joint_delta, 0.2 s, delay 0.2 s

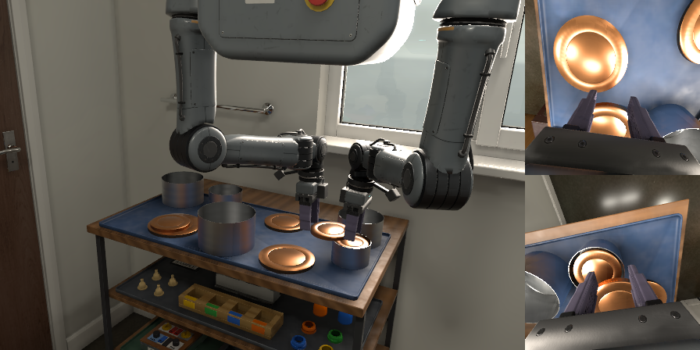R joints -2 0 -29 88 -19 -85 -43, 348 -21 106, -1 6 -100, -100 -1 1, 50. L joints -9 0 -24 95 20 -86 -85, 345 103 106, -1 -5 -100, 100 3 -1, 50. Torso joints 703. Base. Camera -691 -294 576, 84 45 -29, 48 -88 3

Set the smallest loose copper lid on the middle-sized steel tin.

R500488605501450495439499 L569458455419503508541499
